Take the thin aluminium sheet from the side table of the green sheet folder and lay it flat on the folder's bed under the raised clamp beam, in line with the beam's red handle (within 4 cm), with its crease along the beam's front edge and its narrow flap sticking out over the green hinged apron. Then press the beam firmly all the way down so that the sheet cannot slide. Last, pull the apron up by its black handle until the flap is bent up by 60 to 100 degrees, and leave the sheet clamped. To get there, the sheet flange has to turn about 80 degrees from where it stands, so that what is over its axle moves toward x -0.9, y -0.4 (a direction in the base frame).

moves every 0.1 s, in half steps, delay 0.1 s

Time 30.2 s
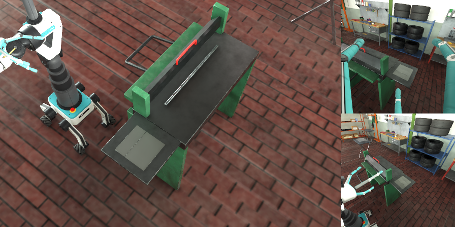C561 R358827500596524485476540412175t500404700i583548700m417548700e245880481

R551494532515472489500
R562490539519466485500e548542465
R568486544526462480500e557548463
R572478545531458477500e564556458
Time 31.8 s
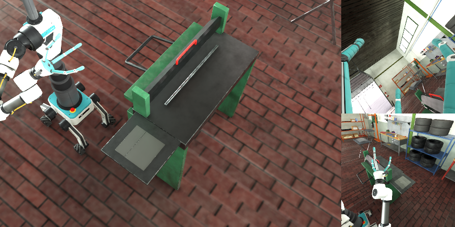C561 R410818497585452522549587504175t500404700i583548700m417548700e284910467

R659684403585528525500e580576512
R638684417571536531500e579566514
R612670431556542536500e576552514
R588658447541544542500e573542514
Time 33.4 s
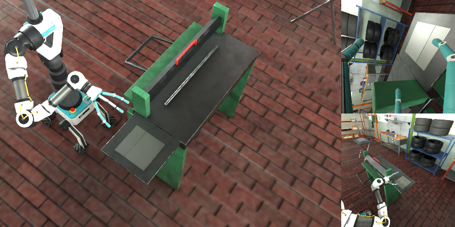C561 R447919479577543453474589538175t500404700i583548700m417548700e322931476

R479548524495496533500e514502505
R484532518496498523500
hold
R496506507499500507500
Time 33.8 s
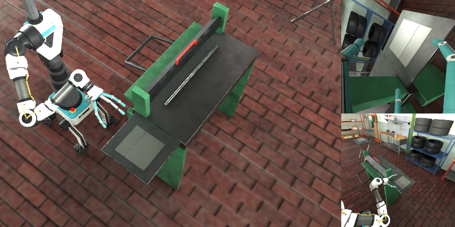C561 R443930482568556452455583534175t500404700i583548700m417548700e325932477

hold
hold
hold
hold
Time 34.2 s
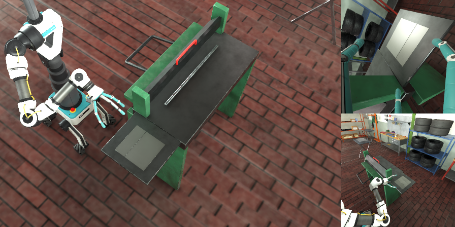C561 R442930482566558452453582534175t500404700i583548700m417548700e326931477

hold
R499496504
R500496506
hold
R500496506
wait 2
R530506476499500499500t500505500i495497500m505497500
R558514447t500511500i490495500m510495500
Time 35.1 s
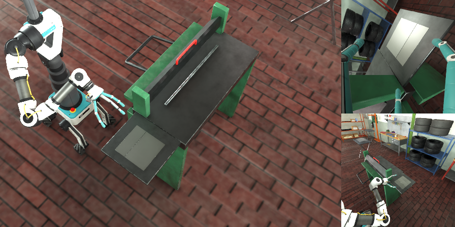C561 R442930483566558452453582534175t500404700i583548700m417548700e326931477

R585522423t500512500i490494500m510494500
R594524412497500497500t500511500i491495500m509494500
R595524411t500511500i490494500m510494500
R595524411t500511500i491494500m510495500
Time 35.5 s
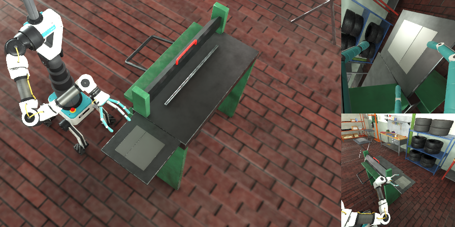C561 R453933473566557452454582534151t500418700i571541700m429541700e329930478

R598524411498500496500t500501500i499499500m501500500
R598524411t500511501i487493501m513492501
R598522411497500495500t500502500i498499500m501499500e558490519
R597522409t500503499i497499499m502499499e564486522
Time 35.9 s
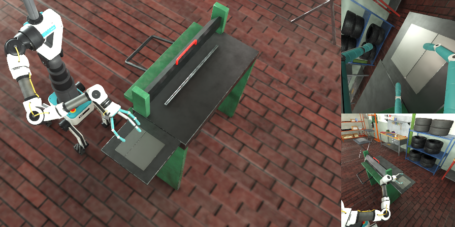C561 R469937459567556451455583533132t500427700i563536700m438536700e337927479

R597522409i503502499m497502499e570482527
R597524409497500497500
R598522411
R594526415496500496500
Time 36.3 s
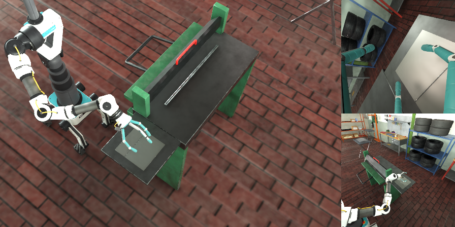C561 R485941444568555451456584532126t500430699i560535700m440535700e347924483

R581530427
R563538444
R545544462
R530546476
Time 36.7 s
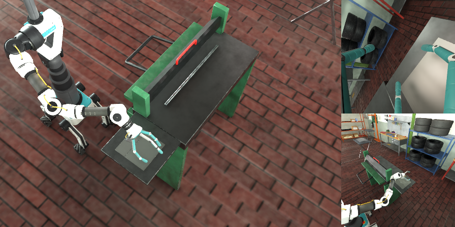C561 R498947432568553450457585531126t500430699i560535700m440535700e361919490

R516536488
hold
hold
hold
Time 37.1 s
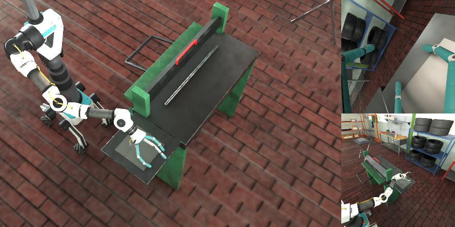C561 R503953429569553450457585531126t500430699i560535700m440535700e366919495

hold
hold
R500502503
R500506503
R500510503
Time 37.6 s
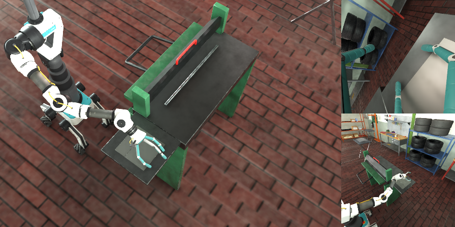C561 R503954428569553450457585531126t500430699i560535700m440535700e366919495

R499512504
R499512504
R497514503
R497516503
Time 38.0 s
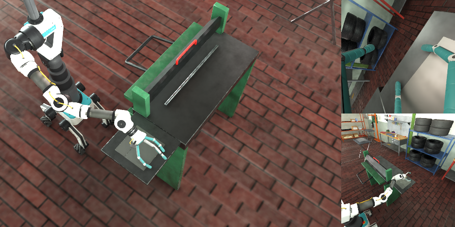C561 R503955428569553450457585531126t500430699i560534700m440534699e366919496

R500498503m500502500
R500496503
Ri500504500m500505500
Ri500504500
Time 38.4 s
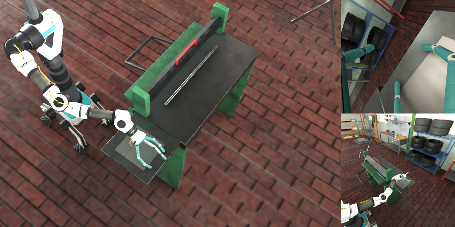C561 R503955429569553450457585531125t500430699i560533699m440533699e367919496

Rm500504500
Rm500504500
Ri500503500m500504500
R488500511i500503500
R477500520
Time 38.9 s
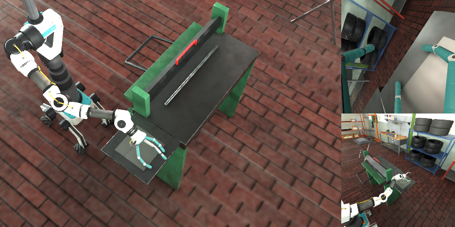C561 R503955428569553450457585531126t500430699i560535700m440534700e367919496

R465500528m499504500
R455500532
R449500540
R439500547
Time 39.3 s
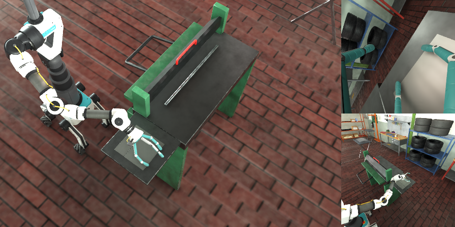C561 R498955432569552450457585531125t500430699i560535700m440534700e361923492

R432500552
R428500554m499504499
R427502555
R427502555i501502499
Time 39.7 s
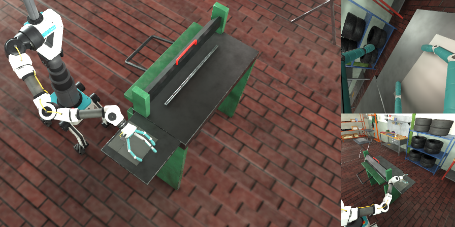C561 R488955439569552450458585531126t500430699i560535700m440535700e350929487

R427500555501500501500
R430500555
R445500544i502503500
R463500529m499503500
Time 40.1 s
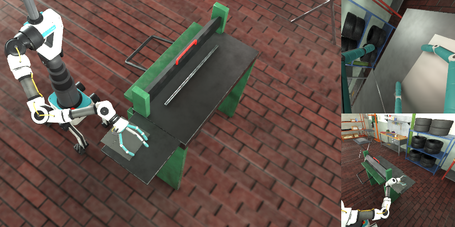C561 R477955447569553450457585531126t500430699i560534699m440535699e339933483

hold
R493502507m499502500
hold
hold
R495480506t500505500i496500500m503498500
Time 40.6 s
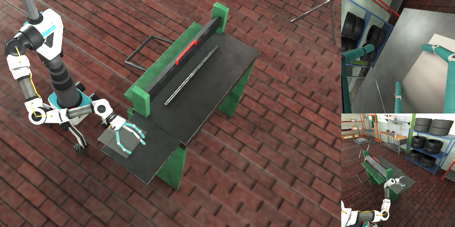C561 R474955450569553450457585531126t500430699i560534699m440535699e335934482

R487464512500500500500t500511500i491496500m508495500
R459460531497500495500t500513500i489494500m510493500
R427472552494498492500t500513500i490493500m511493500
R401490572491498489500t500513500i490494500m511494500e402542496
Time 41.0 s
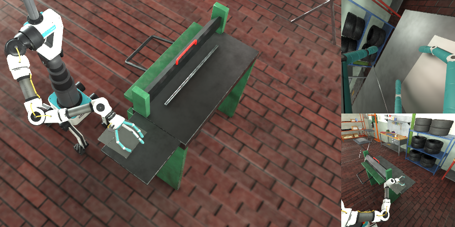C561 R470951452569552450458585531104t500443699i551529699m449530699e330935481

R386498580491498486500t500513500i489494500m511494500
R382504585491498486500t500511500i489494500m511494500
R379506585491498486500t500505500i496498500m504497500
R378506587491500486500t500503500i496497500m504497500
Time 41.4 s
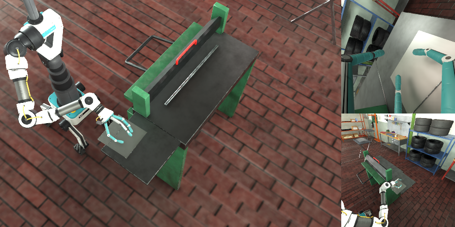C561 R453950463573545448464590526073t500459699i538522699m462522699e313942481

R379506588491500486500t500503500i496497500m504498500
R379506588491498486500t500510499i487492498m513493498
R383510583488498487500t500501500i498499500m502499500
R398526573486498482500t500497501i503502501m498501501
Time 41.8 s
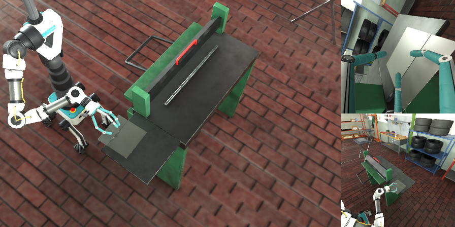C561 R436951474576538447470593522061t500463699i532518699m468519699e300945483

R421544558485500478500i506504501m494503501
R451564537480500474500t500498500
R480574520479500473500
R511562499483498480500
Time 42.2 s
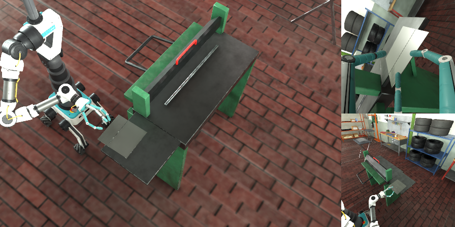C561 R422957484580523444481597513066t500460700i534520699m466520699e282950490

R534538482
R553512467
R560498460
R554488463
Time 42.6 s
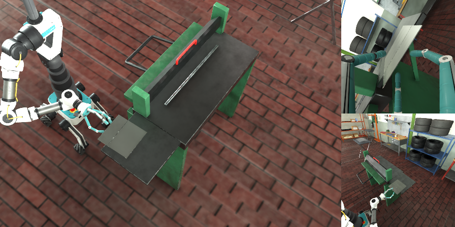C561 R427963481582514444488599508067t500460699i535520699m465520699e285953491

R544482472
R526482483
hold
hold
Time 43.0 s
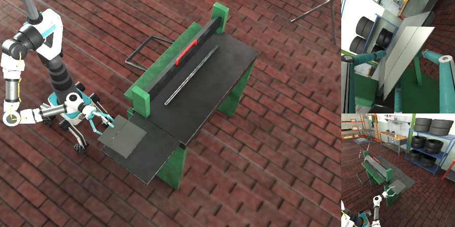C561 R434961476582514444488599508067t500460699i535520699m465520699e289953490

hold
hold
Rt500512501
Rt500519497
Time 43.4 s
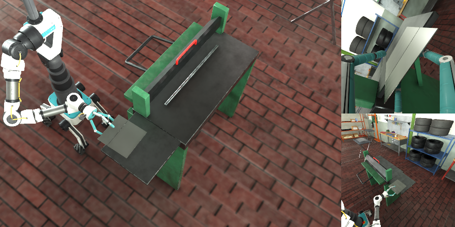C561 R434961476582514444488599508067t500461699i535521699m465520699e290953490

Rt500522495
Rt500522494
Rt500521492
Rt500521491
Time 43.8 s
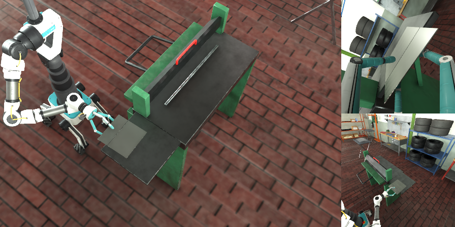C561 R434961476582514444488599508047t500490694i535521699m465521699e290953490

Rt500520490
Rt500517492
Rt500514493
Rt500514493
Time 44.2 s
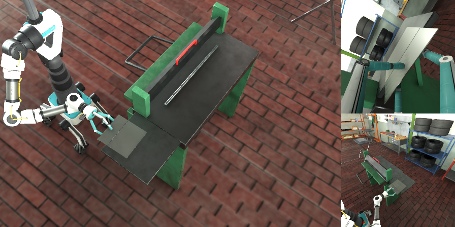C561 R434961476582514444488599508050t500512684i535522699m465521699e290953490

Rt500515492
Rt500516490
Rt500516488
Rt500517487
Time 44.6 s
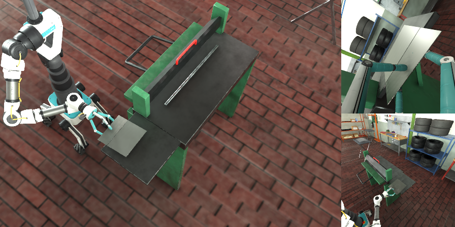C561 R434960476582514444488599508056t500519682i535525699m465525699e290953490

R500498503t500517487
R498488506
R493476507
R485466514500502500500
R477460520
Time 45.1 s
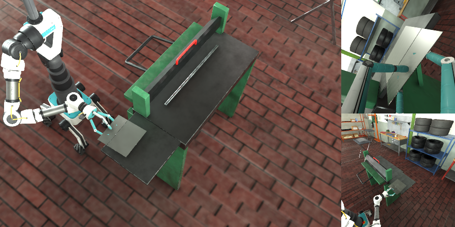C561 R434959476582514444488599508062t500522679i535528699m465528699e290952490

R466458529499504499500
R461464532499506499500
R468474527
hold
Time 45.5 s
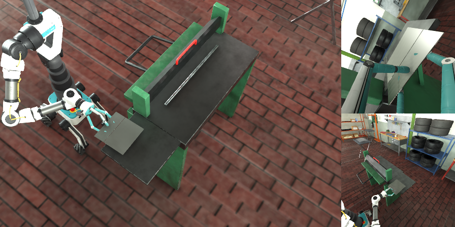C561 R429954479581514443488599508065t500524677i535530699m465530699e288952490

hold
hold
hold
B499500500
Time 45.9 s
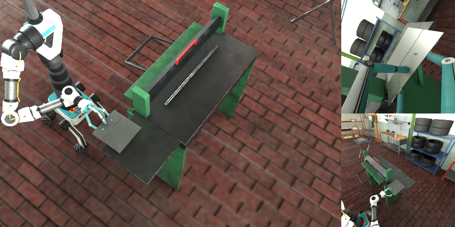C561 R427952481580514442488599508065t500524677i535530699m465530699e287952490

B492501501
B479502504
B464503507
B451504509
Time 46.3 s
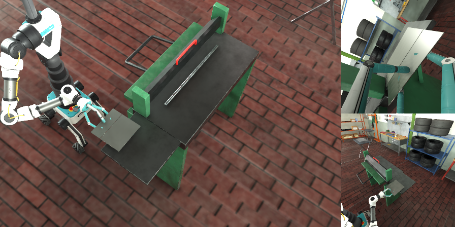C561 R423953487581514443488599508065t500524677i535530699m465530699e282952495

B443504510
B441504510
B443504510
B449504509
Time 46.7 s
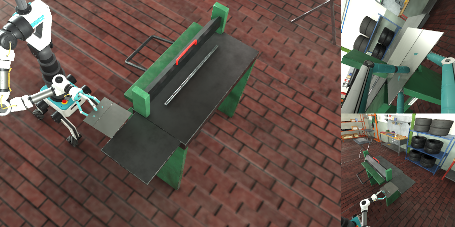C561 R410952505582514445488599508065t500524677i535530699m465530699e272952507

B460503507
B475502505
B490501502
B498505500
